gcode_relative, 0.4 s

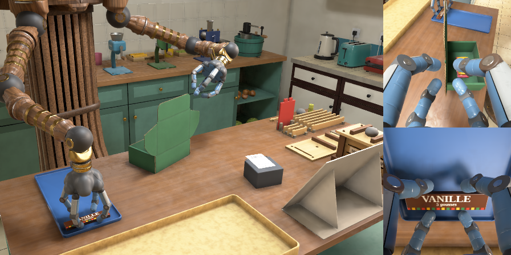R 807 -492 27, 0 0 -100, 87 49 0, 69, tips 0 -45 179, 44 0 179, 0 44 179, -45 -1 179. L 714 184 298, 7 -86 -50, -68 -41 61, 37, tips 0 28 179, 28 0 179, 0 -28 179, -27 0 179. Base. Camera 1764 -1063 807, -61 69 -39, 75 67 2

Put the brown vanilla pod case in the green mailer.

T1 G91 G1 X0.7 Y-0.3 Z-5.2 A0.0 B0.0 C0.0 S70.0
T1 M100 (ring) 0.3 1.1 0.0
T2 G91 G1 X0.0 Y0.0 Z0.0 A0.0 B0.0 C0.0 S37.0
